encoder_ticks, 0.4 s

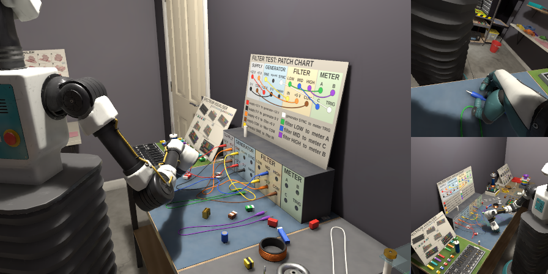R joints -1 30 102 71 -105 -65, 283 -268 1, -30 1 -95, 6 100 -1, 11, tips 18 29 106, 18 65 108, 7 44 74, -10 40 66, -22 39 60. Torso joints 446. Base. Camera -745 -665 637, 93 18 -32, 18 -98 -3
2038,2386,3213,2854,849,1310,11,18,29,106,18,65,108,7,44,74,-10,40,66,-22,39,60,446,0,0,2048

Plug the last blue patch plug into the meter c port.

2039,2375,3195,2838,852,1292,11,17,29,106,18,65,108,7,44,74,-10,40,65,-21,39,60,446,0,0,2048
